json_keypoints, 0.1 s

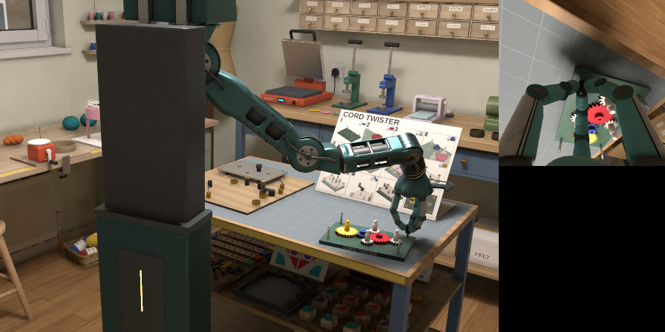R 402 -482 48, -1 0 -100, -96 28 1, 10, tips 0 -13 151, 11 6 152, -12 7 152. Base. Camera -1104 -643 651, 88 37 -29, 40 -92 2
{"arm": {"points": [403.0, -481.9, 168.4, 416.5, -485.8, 48.3, 387.8, -477.5, 48.5], "thumb": [0.0, -13.2, 151.1], "index": [10.8, 6.2, 151.6], "middle": [-12.2, 7.0, 151.9]}, "base": [0.0, 0.0, 0.000]}

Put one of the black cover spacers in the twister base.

{"arm": {"points": [402.9, -481.2, 163.7, 411.9, -483.9, 43.7, 392.7, -478.4, 43.8], "thumb": [-1.0, -7.4, 148.4], "index": [-0.2, 3.3, 146.6], "middle": [0.8, -0.9, 144.0]}, "base": [-0.1, 0.0, 0.000]}
